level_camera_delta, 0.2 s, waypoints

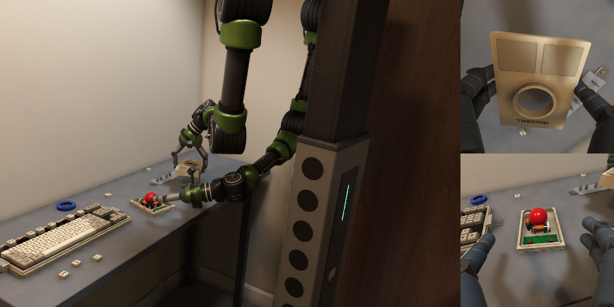R -151 533 1195, -71 34 62, 66 0 75, 111, tips 0 -65 145, 12 64 147, -12 64 147. L -116 521 1442, 0 100 1, -100 0 5, 89, tips 0 52 145, 12 -54 146, -12 -54 146. Base. Camera 1417, 3 30 95, 100 -8 0

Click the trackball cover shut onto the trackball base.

R500500500500500500501t500500500i500500500m500500500 L460496434499461500485t500449486i500545493m500544493
